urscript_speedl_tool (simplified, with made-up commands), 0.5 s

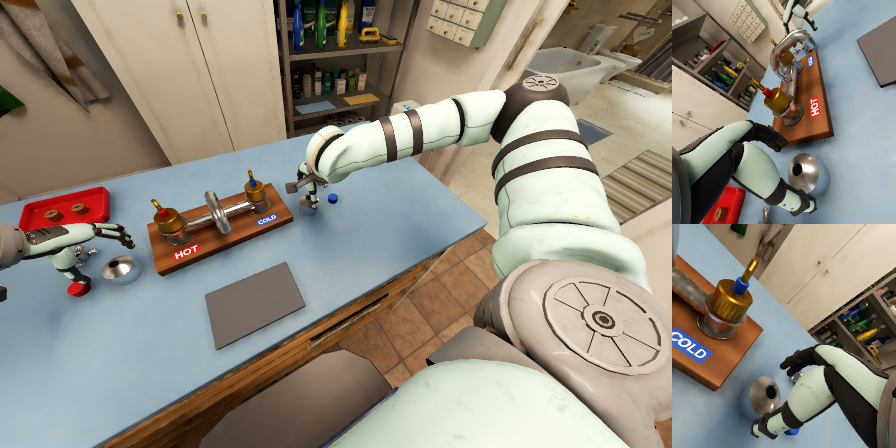R -35 403 401, 0 100 0, -39 0 92, 69, tips 13 -2 105, 20 80 106, 5 80 105. L -392 403 198, 0 100 0, -37 0 -93, 69, tips 13 1 104, 20 -79 105, 5 -80 105. Base. Camera 466, 7 79 61, 100 -8 0

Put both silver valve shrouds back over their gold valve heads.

right: speedl(in_tool([-0.001, 0.002, 0.071, 0.01, 0.00, -0.01]), a=5)
right: rq_move(69)
right: set_thumb([-0.001, 0.012, 0.001])
right: set_index([-0.001, -0.006, 0.001])
right: set_middle([0.000, -0.006, 0.000])
left: speedl(in_tool([-0.001, -0.001, 0.073, 0.00, 0.00, 0.01]), a=5)
left: rq_move(63)
left: set_thumb([0.000, -0.006, 0.001])
left: set_index([0.000, 0.003, 0.000])
left: set_middle([0.000, 0.002, 0.000])
set_base([0.000, 0.000, 0.000])
